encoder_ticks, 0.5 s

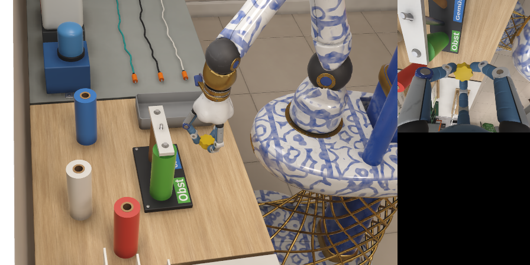R joints 24 14 59 119 -15 54 -125, 381 173 210, 1 0 -100, -98 21 -1, 30, tips 0 -24 146, 21 10 145, -19 10 146. Torso joints 457. Base. Camera 597 1152 1212, -14 -70 -70, -99 9 11
2326,2205,2720,3403,1877,2664,621,30,0,-24,146,21,10,145,-19,10,146,457,0,0,2048

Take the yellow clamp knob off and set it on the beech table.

2024,2341,2464,3532,1716,2403,1323,15,0,-16,143,11,4,141,-11,4,142,457,0,0,2048
